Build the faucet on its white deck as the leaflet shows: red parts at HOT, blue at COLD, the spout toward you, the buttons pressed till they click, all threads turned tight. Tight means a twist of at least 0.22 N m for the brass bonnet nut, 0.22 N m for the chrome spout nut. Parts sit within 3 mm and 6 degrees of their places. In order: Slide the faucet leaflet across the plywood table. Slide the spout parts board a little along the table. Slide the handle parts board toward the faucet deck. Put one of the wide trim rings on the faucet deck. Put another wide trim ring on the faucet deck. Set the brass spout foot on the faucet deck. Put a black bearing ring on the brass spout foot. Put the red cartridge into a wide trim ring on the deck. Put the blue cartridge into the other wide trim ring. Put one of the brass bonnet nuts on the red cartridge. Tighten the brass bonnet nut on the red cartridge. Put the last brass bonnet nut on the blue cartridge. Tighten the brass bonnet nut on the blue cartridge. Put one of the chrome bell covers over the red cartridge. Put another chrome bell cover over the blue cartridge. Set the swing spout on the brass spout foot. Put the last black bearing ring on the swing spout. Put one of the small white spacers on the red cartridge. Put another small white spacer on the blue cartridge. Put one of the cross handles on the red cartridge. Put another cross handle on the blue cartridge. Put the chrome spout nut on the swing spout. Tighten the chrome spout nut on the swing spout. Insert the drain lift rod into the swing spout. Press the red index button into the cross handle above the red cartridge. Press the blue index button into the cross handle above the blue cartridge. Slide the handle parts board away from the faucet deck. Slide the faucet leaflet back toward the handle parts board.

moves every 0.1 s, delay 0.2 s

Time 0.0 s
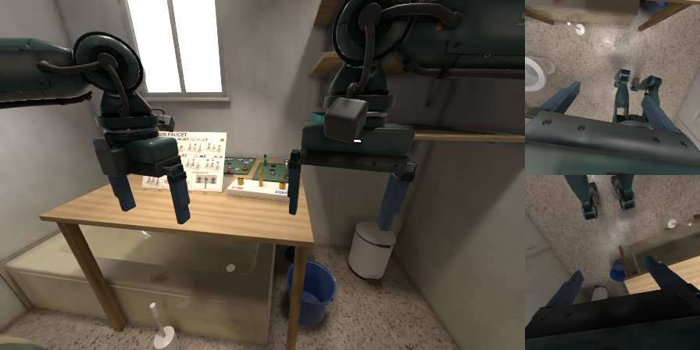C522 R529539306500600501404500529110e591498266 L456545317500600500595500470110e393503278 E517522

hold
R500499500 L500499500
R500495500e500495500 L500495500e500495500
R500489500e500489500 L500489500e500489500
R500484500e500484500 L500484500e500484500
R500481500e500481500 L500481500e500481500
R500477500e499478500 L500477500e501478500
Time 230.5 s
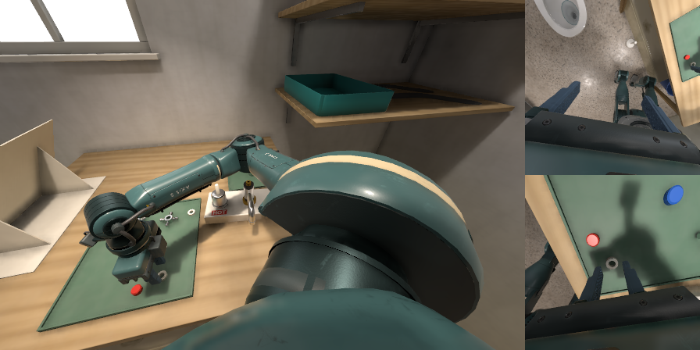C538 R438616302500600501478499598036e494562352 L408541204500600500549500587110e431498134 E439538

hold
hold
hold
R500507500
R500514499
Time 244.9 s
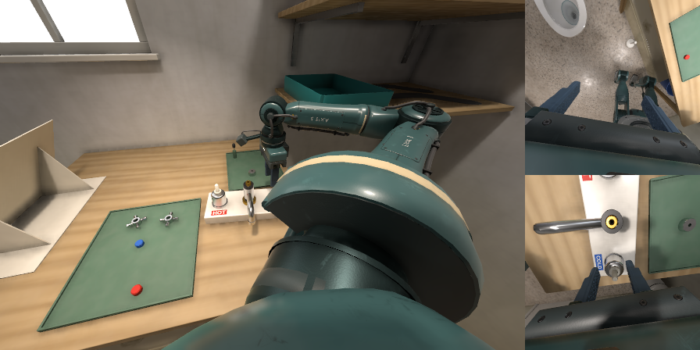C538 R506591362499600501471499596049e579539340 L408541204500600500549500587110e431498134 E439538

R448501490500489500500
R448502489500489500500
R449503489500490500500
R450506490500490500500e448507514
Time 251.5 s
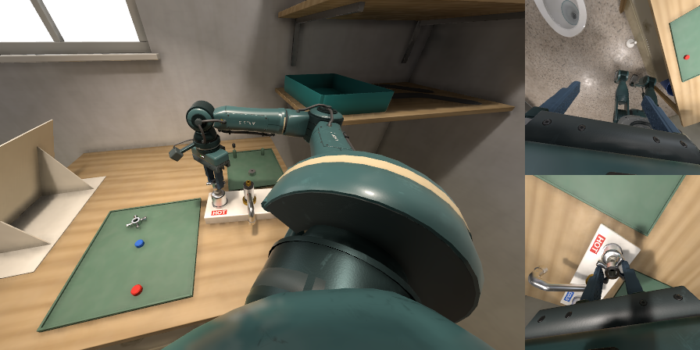C538 R465594359499600500422499563033e540546360 L408541204500600500549500587110e431498134 E439538

R500506500
R500513500
R500514500
R500510500
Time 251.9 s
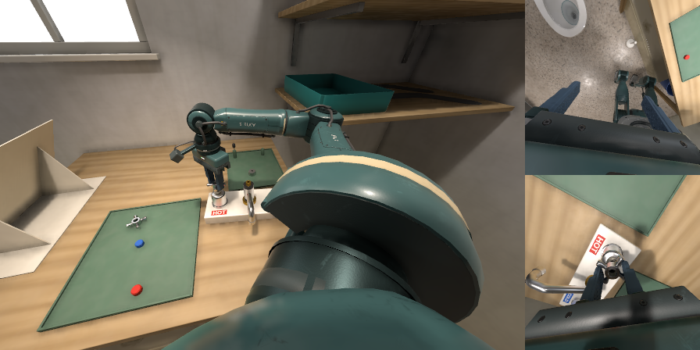C538 R465596359499600500422499563033e540547360 L408541204500600500549500587110e431498134 E439538

hold
hold
R500500500
hold
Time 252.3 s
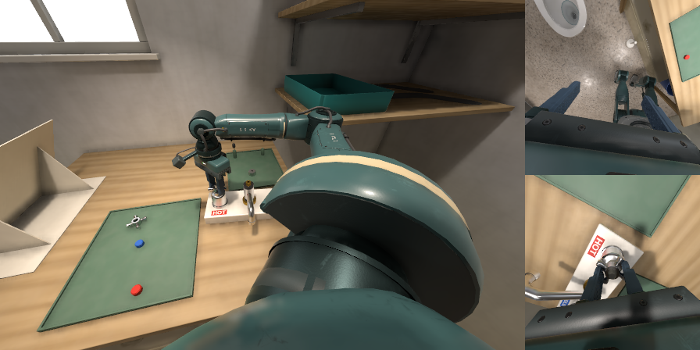C538 R465599359499600500422499563033e541548360 L408541204500600500549500587110e431498134 E439538

R500500500500500500514
hold
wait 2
R500497500
R499485500
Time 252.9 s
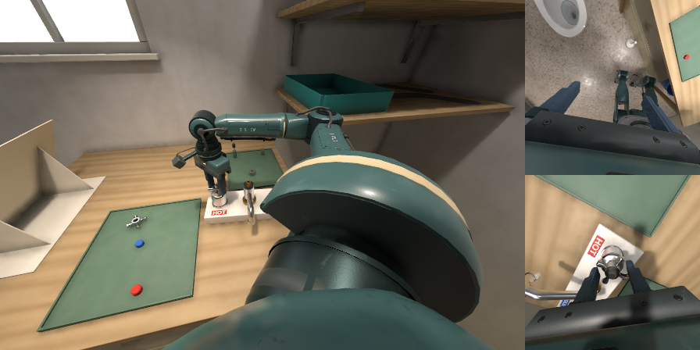C538 R465599359499600500422499563047e541548360 L408541204500600500549500587110e431498134 E439538

R494475499500499500503
R479481495500495500500e477494504
R463493491500491500500e460500504
R454505489500490500500e452505502
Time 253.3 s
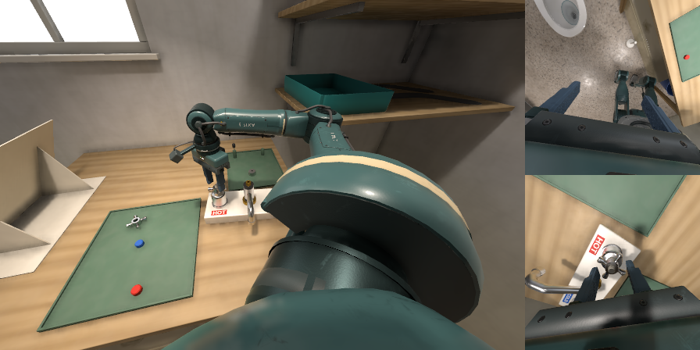C538 R464593359499600500422499563050e539547360 L408541204500600500549500587110e431498134 E439538

R453513488500490500500e452507499
R454516488500490500500e453507496
R454516489501489500500e453507493
R453515489501489501500e454506490
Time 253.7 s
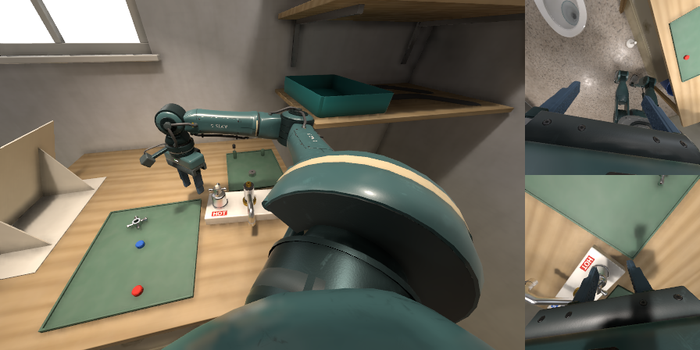C538 R446595354499600500414500551050e521549361 L408542204500600500549500587110e431498134 E439538

R454515489500490501500e455505487
R454516489500490500500
R454516489500490500500
R454517489500490501500
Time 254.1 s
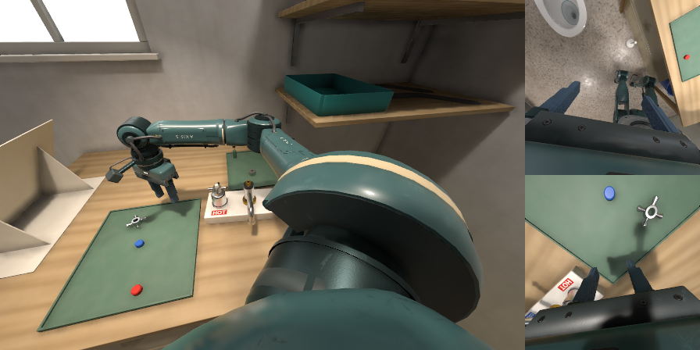C538 R426601349500600500407500537050e500551356 L408541204500600500549500587110e431498134 E439538

R456518490501490501500
R464520492501492501500
R474519494500494501500
R487513498
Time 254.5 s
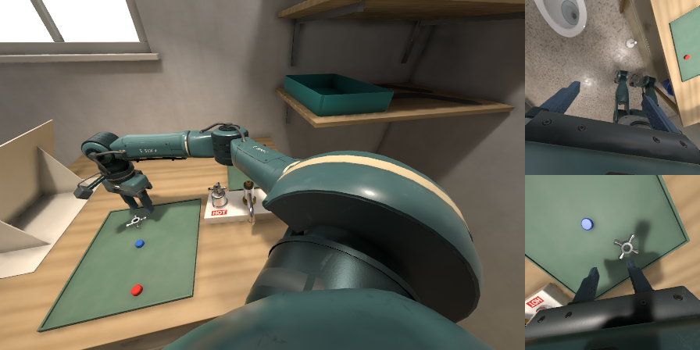C538 R406608345500600500402500522050e481553346 L408541204500600500549500587110e431498134 E439538

R496504500
hold
hold
R500500500
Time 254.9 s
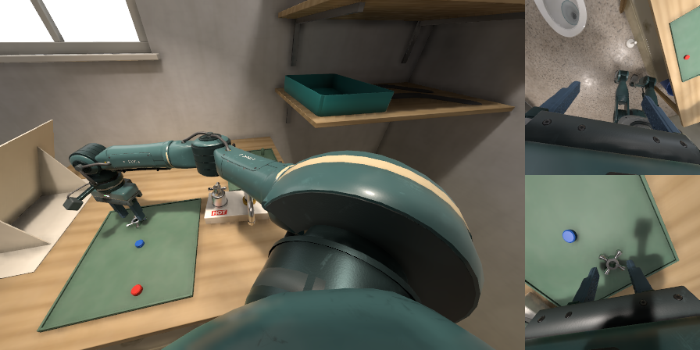C538 R399613343500600500401500517050e474555340 L408541204500600500549500587110e431498134 E439538

hold
hold
R500510500
R500519500
R500520500
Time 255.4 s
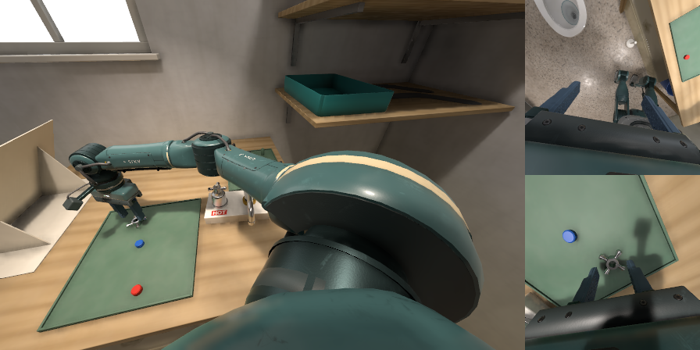C538 R399614343499600500401499517050e474555340 L408541204500600500549500587110e431498134 E439538

R500514500
R500507500
R500502500
hold
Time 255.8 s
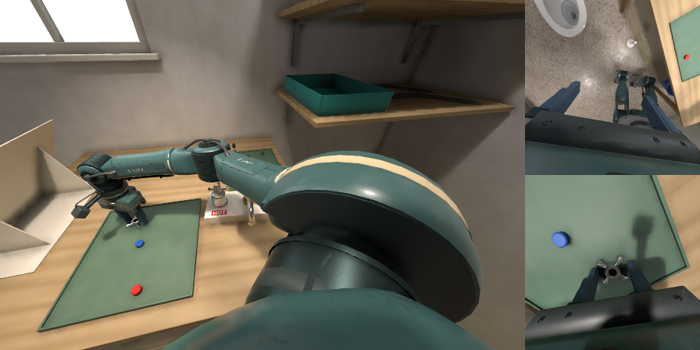C538 R399621343499600500401499517050e474558339 L408541204500600500549500587110e431498134 E439538

hold
R500500500500500500480
hold
hold
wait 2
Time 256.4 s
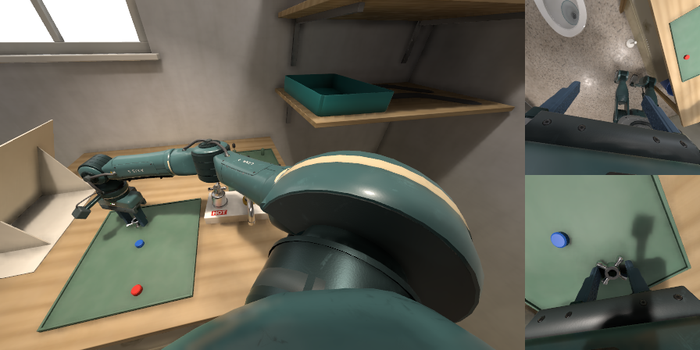C538 R399621343499600500401499517040e474559339 L408541204500600500549500587110e431498134 E439538

hold
hold
R500500500500500500507
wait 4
R507486501
R516474503500502500500
R528470506500504500500
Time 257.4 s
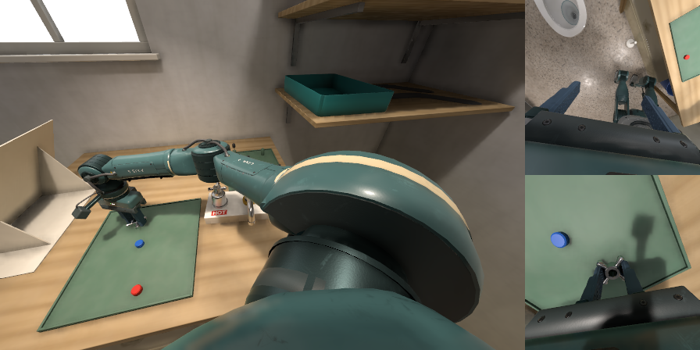C538 R399621343499600500401499517033e474559339 L408541204500600500549500587110e431498134 E439538

R540474507500505499500
R546478508500506499500
R547479508499506500500
R548480509499506500500
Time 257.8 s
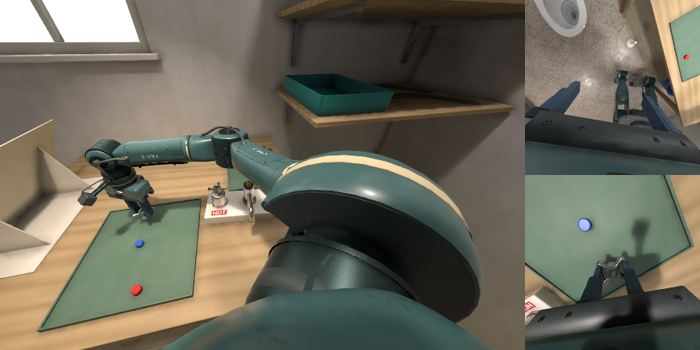C538 R410610345499600501402499522033e486554349 L408541204500600500549500587110e431498134 E439538

R548480509500506499500
R548481508500506499500
R548480508499506500500
R548480508499506500500
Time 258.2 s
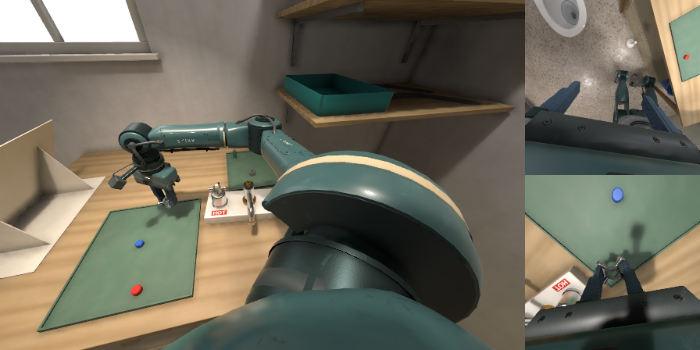C538 R431601349499600501405499530033e506551358 L408541204500600500549500587110e431498134 E439538

R548481509500506499500
R549484509500506499500
R550487509499507499500
R551491509499507499500
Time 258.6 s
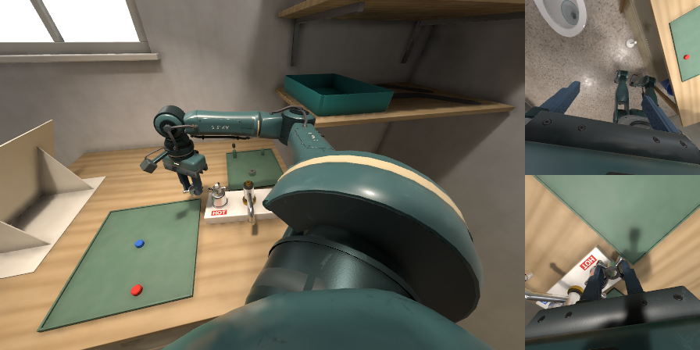C538 R452593352499600501408499539033e526547361 L408541204500600500549500587110e431498134 E439538

R551495509500506500500
R550497509500506500500
R551497509500506499500
R551497509500507499500
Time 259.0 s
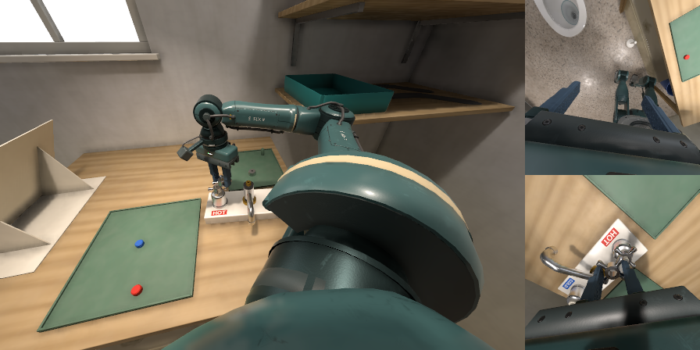C538 R474589356499600501412499548033e549544358 L408541204500600500549500587110e431498134 E439538

R551497509499507500500
R551497509499506500500e544494469
R550499509500506500500e538498468
R542505507500505499500
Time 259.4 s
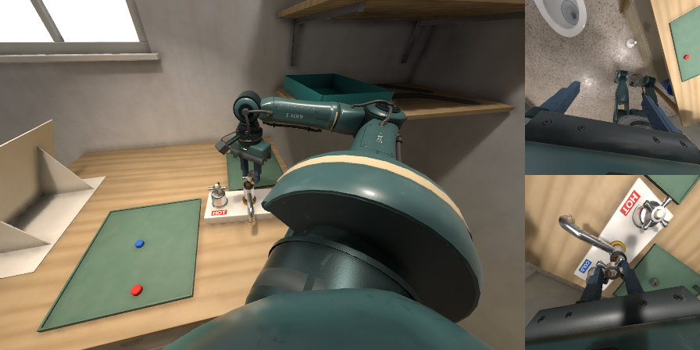C538 R496588360499600500417499556033e570541347 L408541204500600500549500587110e431498134 E439538

R532509506500504499500
R517507503
R505502501
hold
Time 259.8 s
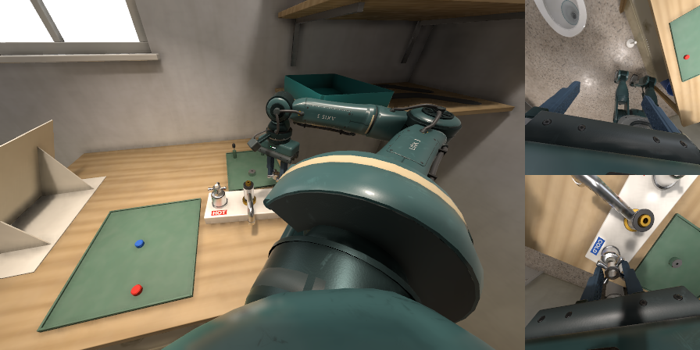C538 R515590363499600500422499562033e584539335 L408541204500600500549500587110e431498134 E439538

hold
hold
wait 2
R500504500
R500508501
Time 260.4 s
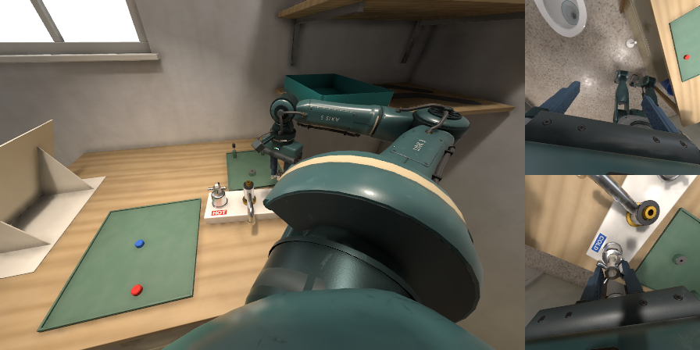C538 R516590364500600500422500563033e585539334 L408541204500600500549500587110e431498134 E439538

R501509501
R500507500
R500504500
hold
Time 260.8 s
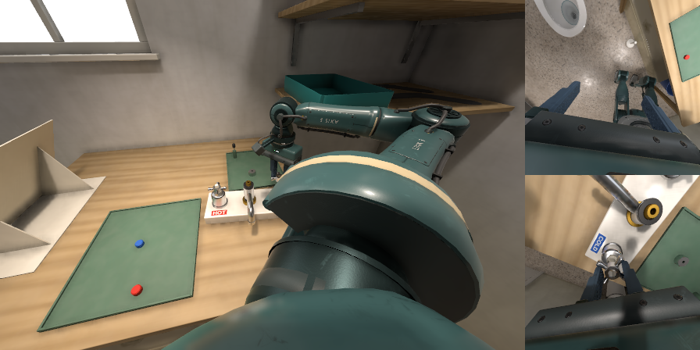C538 R516593364500600500422500563033e585539334 L408541204500600500549500587110e431498134 E439538

R500500500
hold
R500501500
R500506500
R500512500
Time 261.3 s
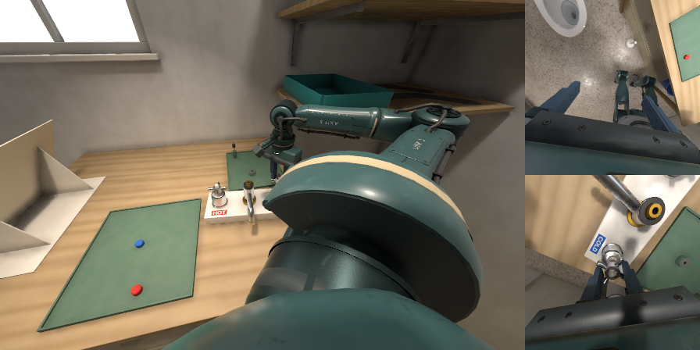C538 R516594364500600500422500563033e585539334 L408541204500600500549500587110e431498134 E439538

R500513500
R500510500
R500505500
hold
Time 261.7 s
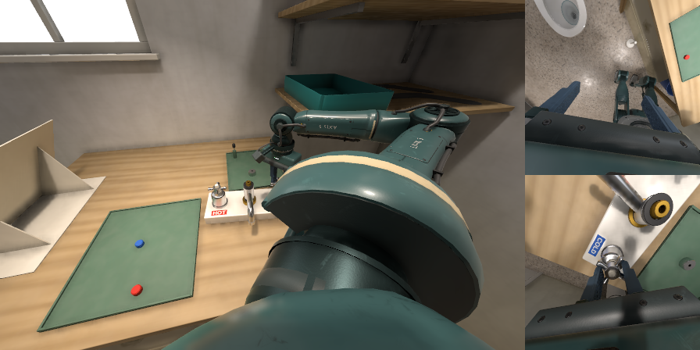C538 R516599364500600500422500563033e585538334 L408541204500600500549500587110e431498134 E439538

hold
R500500500500500500514
hold
hold
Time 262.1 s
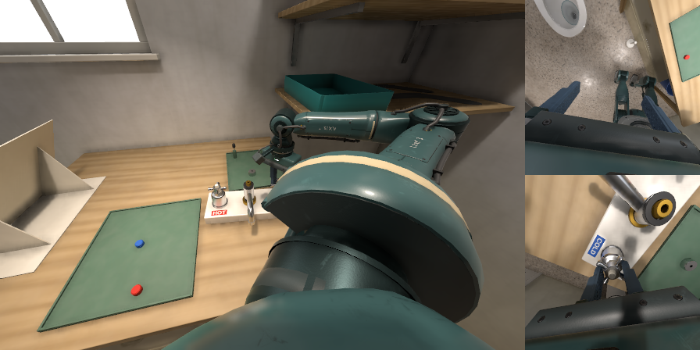C538 R516600364500600500422500563035e585538334 L408541204500600500549500587110e431498134 E439538

hold
R499492501
R499479502500501500500
R494476510500505500500
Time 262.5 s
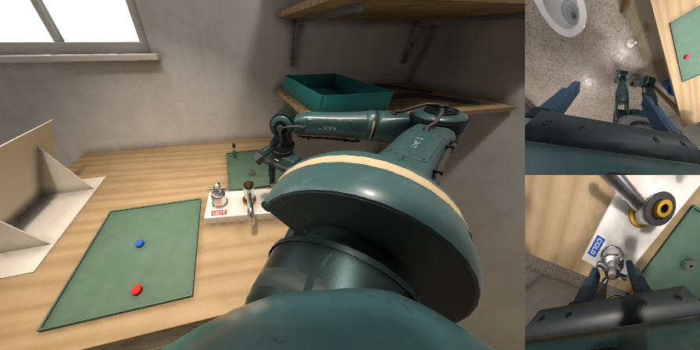C538 R516599364500600500422500563047e585538334 L408541204500600500549500587110e431498134 E439538

R487484524500511500500
R480497535500514500500
R478509539500516500500
R479516539500517500500
